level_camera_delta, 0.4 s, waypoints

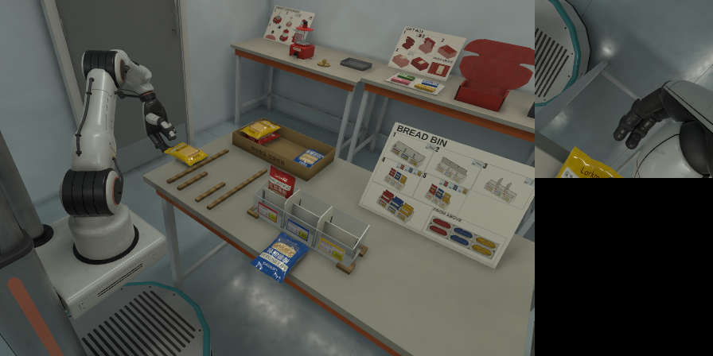R -343 707 1182, 74 35 -58, -28 94 21, 52, tips 21 30 176, 34 103 178, 9 103 178, -14 57 94, -30 56 84. Base. Camera 723, 4 59 81, 100 -7 0

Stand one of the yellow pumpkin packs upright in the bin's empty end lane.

R549499448500495500501t500500500i500500500m500501500r500500501l500500500 B500500500
